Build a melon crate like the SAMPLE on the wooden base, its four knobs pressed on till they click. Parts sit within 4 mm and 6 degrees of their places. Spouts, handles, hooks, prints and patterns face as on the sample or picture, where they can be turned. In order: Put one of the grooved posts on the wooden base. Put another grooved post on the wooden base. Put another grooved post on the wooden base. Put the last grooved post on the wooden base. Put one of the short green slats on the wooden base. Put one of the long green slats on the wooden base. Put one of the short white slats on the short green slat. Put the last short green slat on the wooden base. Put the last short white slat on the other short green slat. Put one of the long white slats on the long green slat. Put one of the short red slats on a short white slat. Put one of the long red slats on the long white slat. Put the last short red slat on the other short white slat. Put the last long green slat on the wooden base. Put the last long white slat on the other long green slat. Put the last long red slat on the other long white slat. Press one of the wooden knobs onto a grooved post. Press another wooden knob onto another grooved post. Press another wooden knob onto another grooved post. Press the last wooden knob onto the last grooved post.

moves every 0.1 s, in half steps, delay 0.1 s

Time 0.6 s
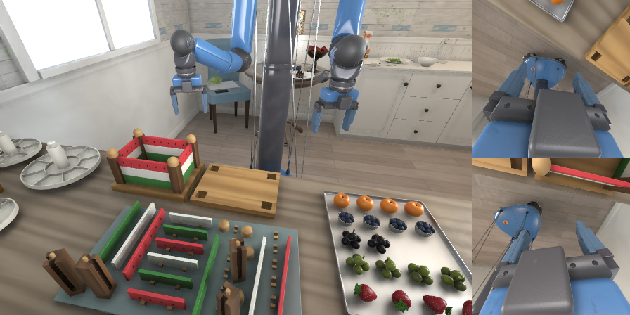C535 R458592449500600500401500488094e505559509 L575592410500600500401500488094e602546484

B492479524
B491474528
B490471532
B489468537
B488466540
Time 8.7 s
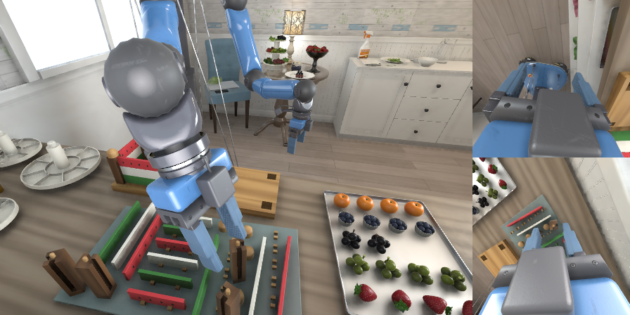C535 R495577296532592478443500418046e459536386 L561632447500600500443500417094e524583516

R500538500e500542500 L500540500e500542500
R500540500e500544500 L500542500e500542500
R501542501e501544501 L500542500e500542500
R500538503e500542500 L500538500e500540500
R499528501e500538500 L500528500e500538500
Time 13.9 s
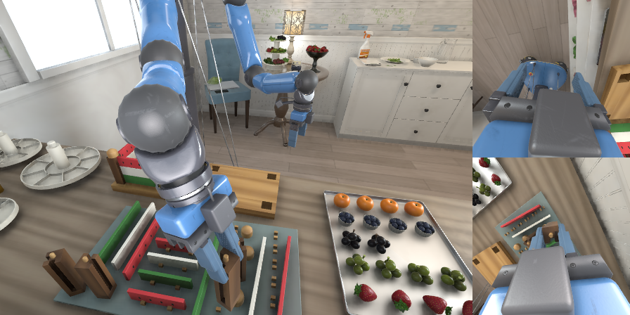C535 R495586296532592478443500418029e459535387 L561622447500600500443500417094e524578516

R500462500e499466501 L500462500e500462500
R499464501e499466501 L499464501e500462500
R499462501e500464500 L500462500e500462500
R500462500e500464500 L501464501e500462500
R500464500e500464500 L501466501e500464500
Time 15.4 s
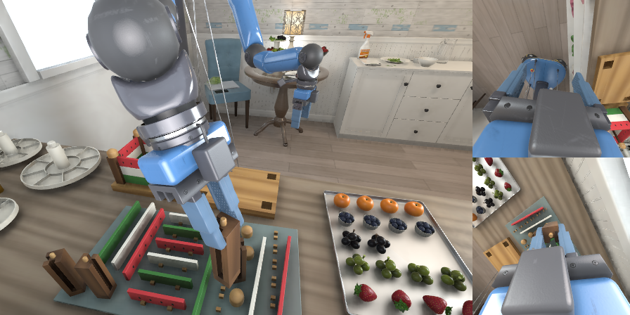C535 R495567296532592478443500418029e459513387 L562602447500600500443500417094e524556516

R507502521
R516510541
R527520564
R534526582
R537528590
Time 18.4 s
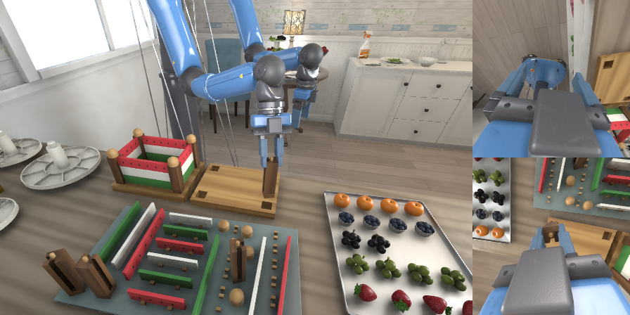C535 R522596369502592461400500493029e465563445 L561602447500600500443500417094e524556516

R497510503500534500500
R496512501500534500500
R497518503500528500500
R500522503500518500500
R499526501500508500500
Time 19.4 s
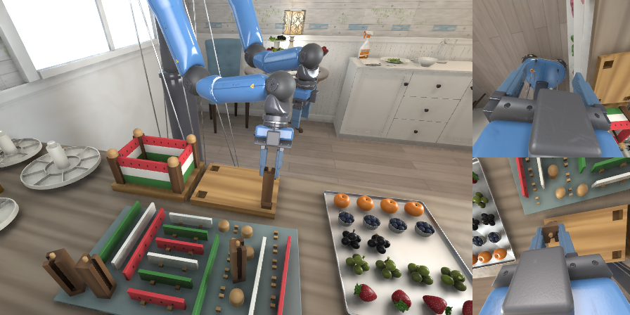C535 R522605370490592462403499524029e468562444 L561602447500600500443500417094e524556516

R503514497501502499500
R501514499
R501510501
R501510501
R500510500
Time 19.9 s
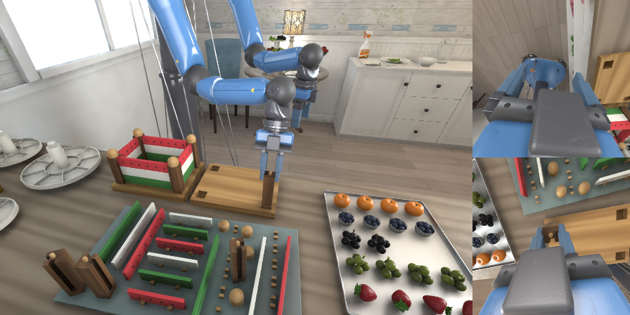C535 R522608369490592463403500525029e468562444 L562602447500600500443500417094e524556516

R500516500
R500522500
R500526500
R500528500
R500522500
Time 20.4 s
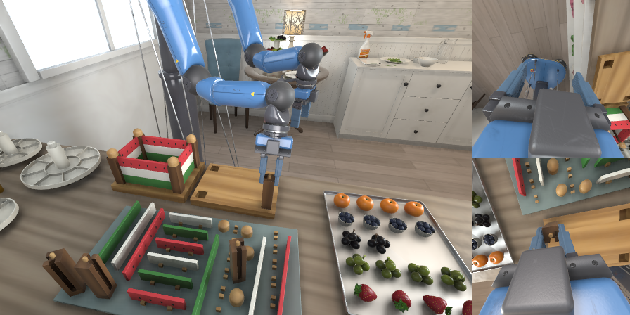C535 R522612370490592463403500525029e468561444 L561602447500600500443500418094e524556516

hold
R500514500
R500510500
hold
R500508500
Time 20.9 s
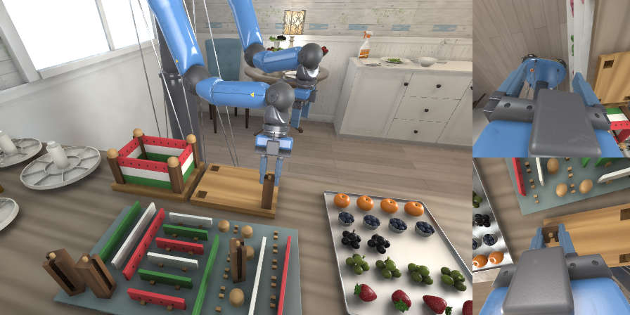C535 R522612370490592462403500525029e468562444 L561602447500600500443500418094e524556516

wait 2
R500512500
R500516500
R500524500
R500530500
hold
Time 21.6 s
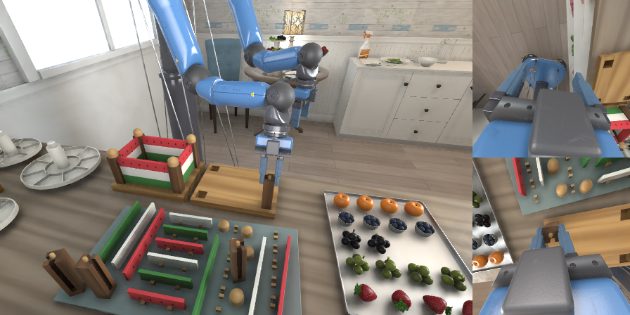C535 R522612370490592462403500526029e468561444 L561602447500600500443500418094e524556516

hold
R500524500
R500518500
R500514500
R500508500
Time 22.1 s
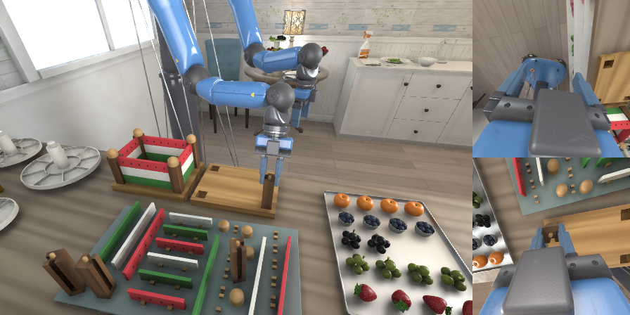C535 R522612370490592462403500526029e468562444 L561602447500600500443500417094e524556516

hold
hold
R499508501
hold
hold
R499504501
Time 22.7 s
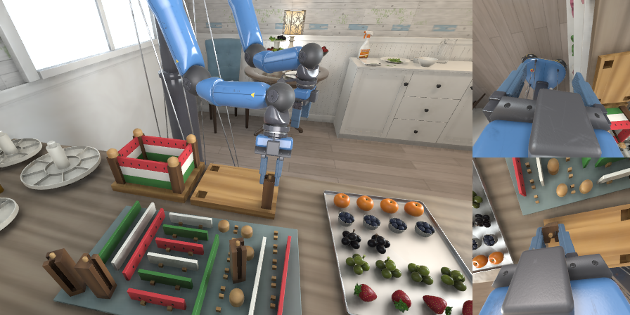C535 R522612369490592462403500525029e468562444 L561602447500600500444500417094e524556516

R499502501503500500513
R499500501
hold
hold
R499496501
R500484500
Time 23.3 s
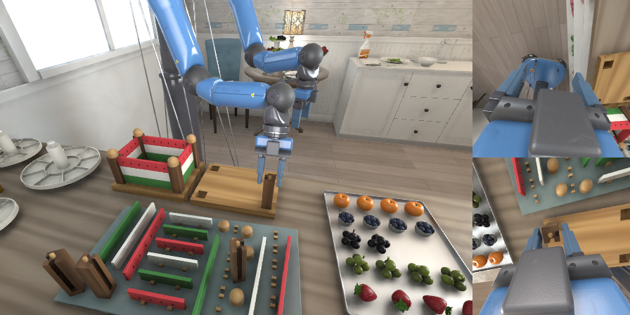C535 R522612370490592463403500525042e468562444 L562602447500600500444500417094e524556516

R500468497
R497452492501498499500
R491444483501496499504
R482452459504488499500
R469468432508480500500
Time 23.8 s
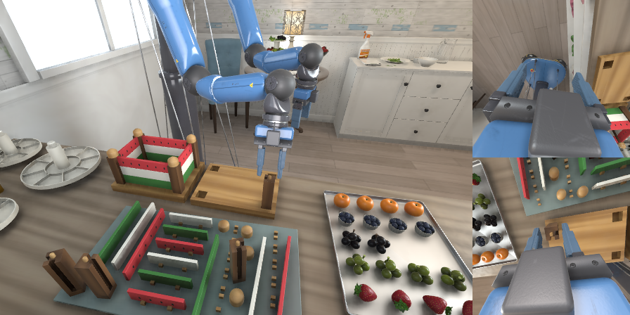C535 R521602368491593463403500524042e469561443 L562602447500600500443500417094e524556516

R462482417510476499500
R459492408511474497500
R456496405511474500500
R456496405511472500500
R456496408511472500500
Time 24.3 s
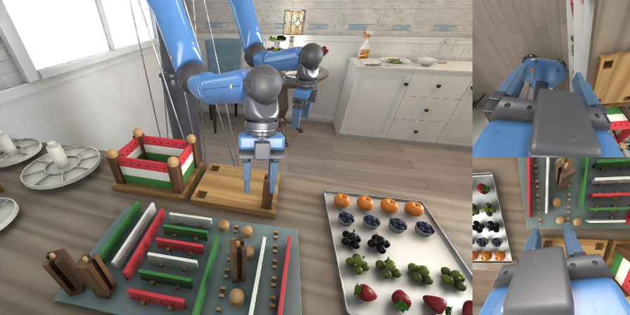C535 R511597344500596472400500501046e468554427 L561602447500600500443500417094e524556516

R457496410510474501500
R463500421507480501500
R469502438506486500500
R480508460
R490512482
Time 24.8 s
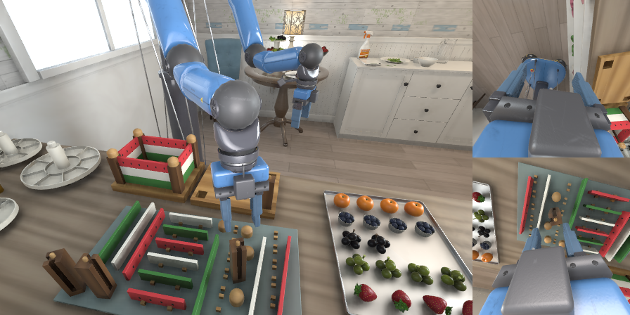C535 R501597322504598481402500480046e467539406 L561602447500600500443500417094e524556516

R499508496
R500502500
hold
hold
hold
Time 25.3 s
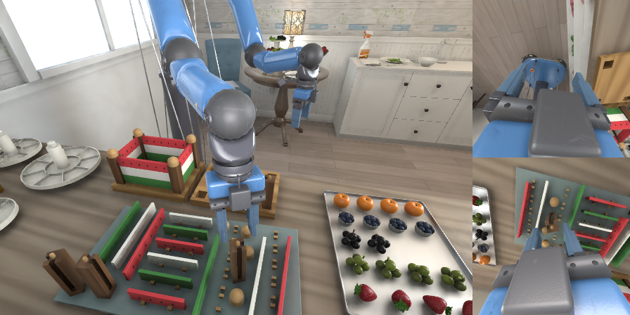C535 R499599319504598481402500479046e467536404 L562602447500600500443500417094e524556516

hold
hold
R500500500
hold
R500500500
hold
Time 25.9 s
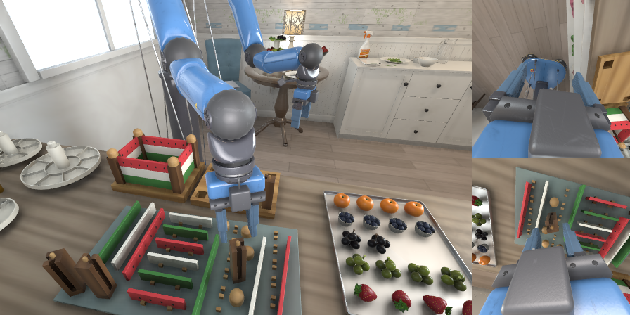C535 R499599319504598481402500479046e467536404 L562602447500600500443500417094e524556516

hold
R499516501500498500500
R499532504
R500544503
R500548500497500500500
R500540500
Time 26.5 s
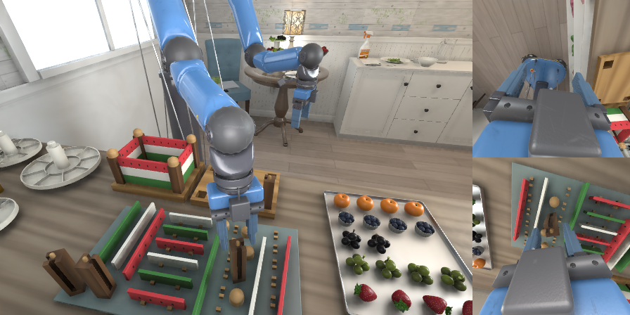C535 R499607319504598481402500479046e467536403 L561602447500600500443500417094e524556516

R500526500
R500510500
hold
hold
R500500500500500500460
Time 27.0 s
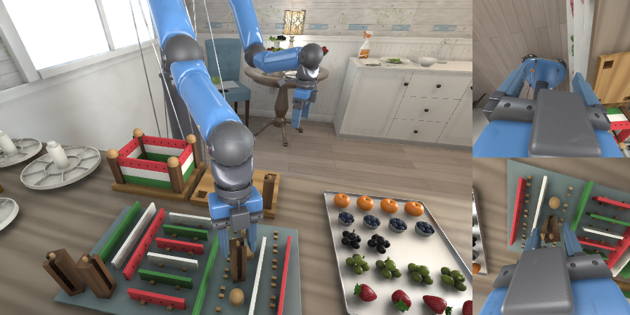C535 R499612319504598480402500479046e467534402 L561602447500600500443500417094e524556516

R500500500500500500460
R500500500500500500460
hold
R500498500500500500468
hold
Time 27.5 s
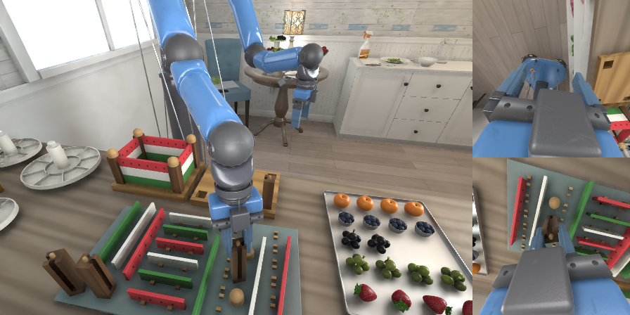C535 R499612319504598480402500479029e467534402 L561602447500600500443500417094e524556516

hold
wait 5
R499480501
R500460503
R497448508
R497444517
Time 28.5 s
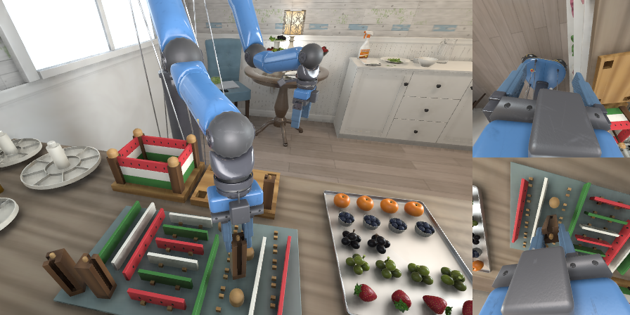C535 R499606319504598480402500479029e467536404 L562602447500600500443500417094e524556516

R493456541500504500500
R487472566500508500500
R483488588500510500500
R480498599503514500500
R479506603503516500500
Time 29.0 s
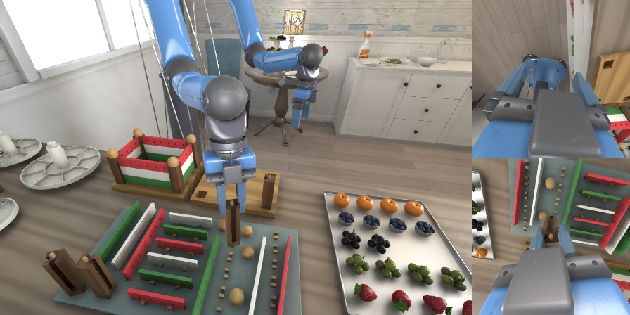C535 R496598336504598480401500485029e462551418 L562602447500600500443500417094e524556516

R480508605500516500500
R480508605500516500500
R480506602501516501500
R480506602501516501500
R480508602500516500500
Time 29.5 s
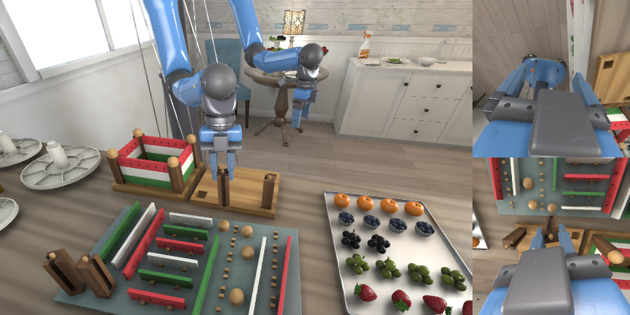C535 R490599364500598480400500500029e455564442 L561602447500600500443500417094e524556516

R480508602500516500500
R479508603501516501500
R480508605503516500500
R480506602501516499500
R480506602500514500500
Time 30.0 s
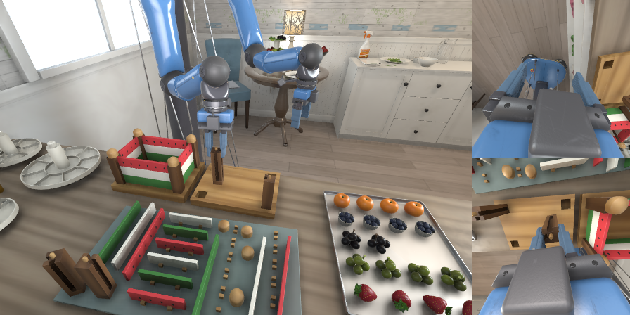C535 R485601393498598480401501515029e443570464 L561602447500600500443500417094e524556516

R480508599500512500500
R483510585500510500500
R487512566501506501500
R493516541
R499516518501500499500
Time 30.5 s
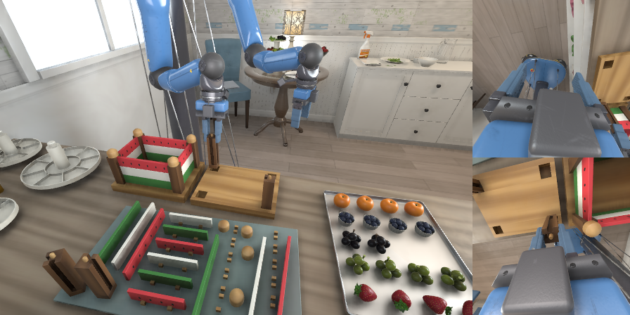C535 R480604416495598480403500524029e428568481 L561602447500600500443500417094e524556516

R500510506
hold
hold
hold
R501506501
R501512501
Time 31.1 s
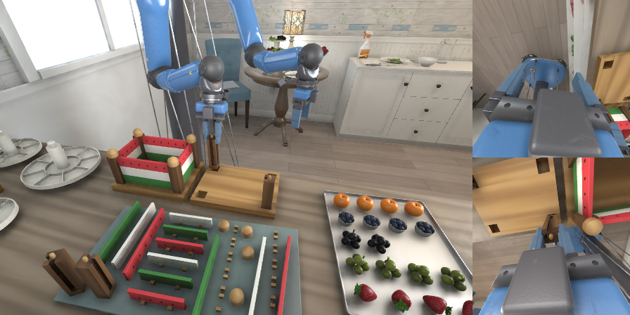C535 R480606417496598480403501524029e426568482 L561602447500600500443500417094e524556516

R500512500
R500508500
R500510500
R500512500
R500516500
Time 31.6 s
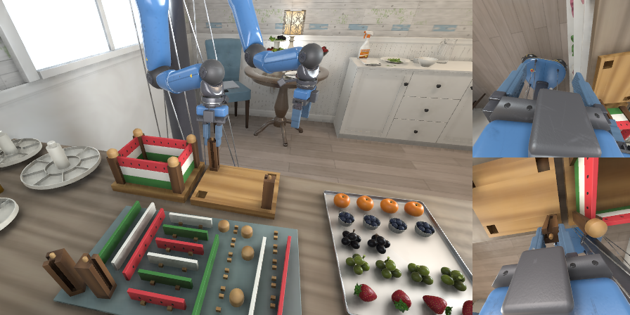C535 R480609417496598480403501524029e426568483 L561602447500600500443500417094e524556516

R499522501
R499528501
R500528500
R500520500
R499520501
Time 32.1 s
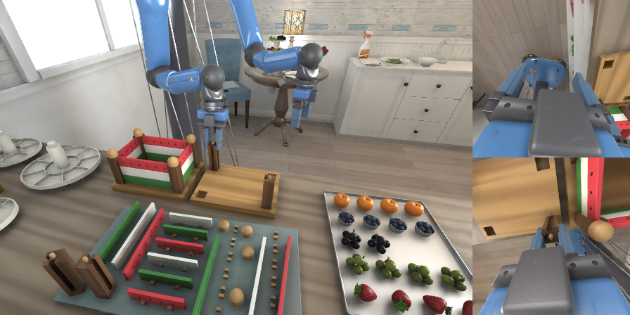C535 R480612417496598479403501524029e425567483 L561602447500600500443500418094e524556516

R499518501
R499514501
R499510501
R499506501
hold
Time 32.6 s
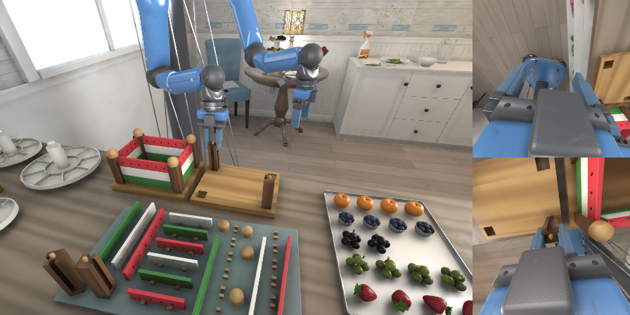C535 R480612417496598479403501524029e425568483 L561602447500600500443500417094e524556516

hold
R499504501
R499502501501502501513
hold
hold
R500500500
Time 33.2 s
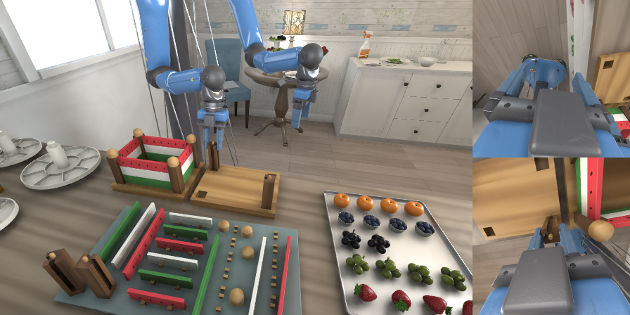C535 R480612417495598480403500525041e425568483 L562602447500600500444500417094e524556516

R500496500
R500482500
R500466500
R497452494
R489446486500498500504
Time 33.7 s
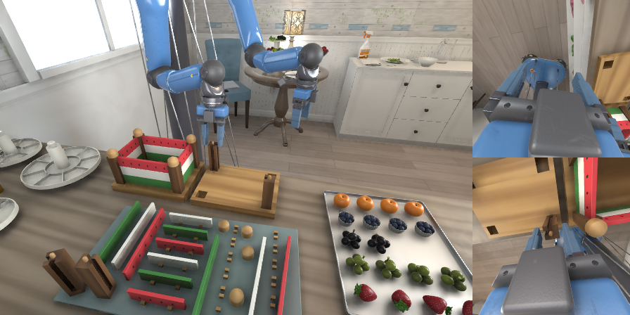C535 R480607417495598480403500525042e426568482 L561602447500600500443500417094e524556516

R475454463500496500500
R460466441500494500500
R449482427500490500500
R442492417500486500500
R439498414500484500500
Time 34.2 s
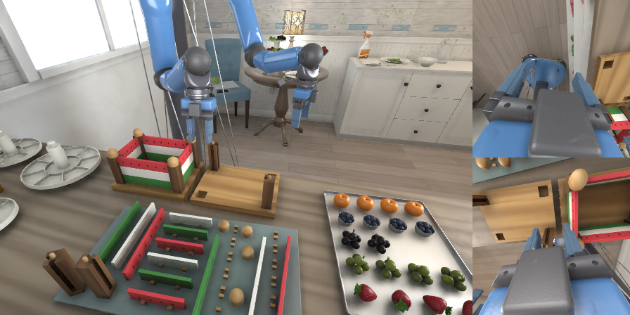C535 R470598403497598480402501518046e433569480 L562602447500600500443500417094e524556516

R441500415499484501500
R441500415499484501500
R439498414500484503500
R441498412500484503500
R441498412500484500500
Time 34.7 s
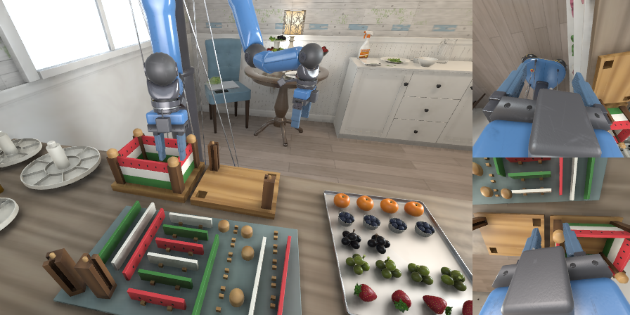C535 R453597379500598480400500503046e441570465 L562602447500600500443500417094e524556516

R441500415500484500500
R441498415499484501500
R442498414499484501500
R441498415499486501500
R441498415499486501500
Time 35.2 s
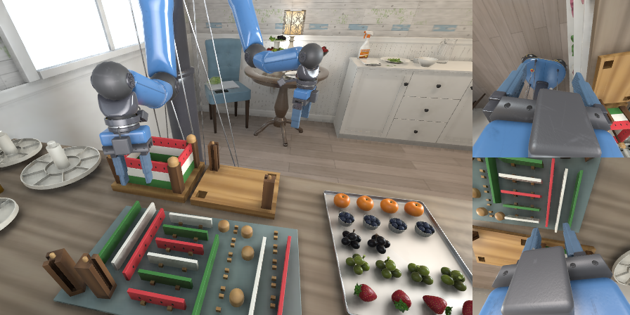C535 R437597354503598481401500487046e439566444 L561602447500600500443500417094e524556516

R441498415500484500500
R441496415500484500500
R442496414499484501500
R442498414499486501500
R443500418499488501500
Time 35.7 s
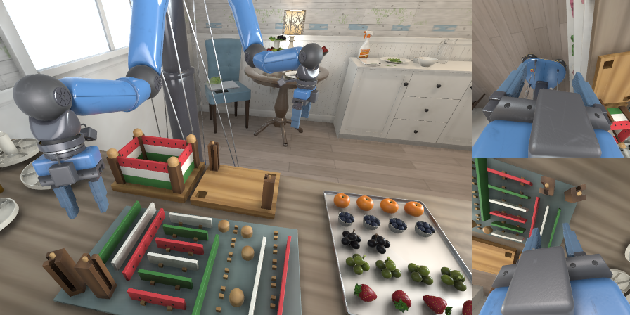C535 R420596330506598481404500473046e432556421 L561602447500600500443500417094e524556516

R450502428497492500500
R462504442499496499500
R476510465
R490514484
R499510496
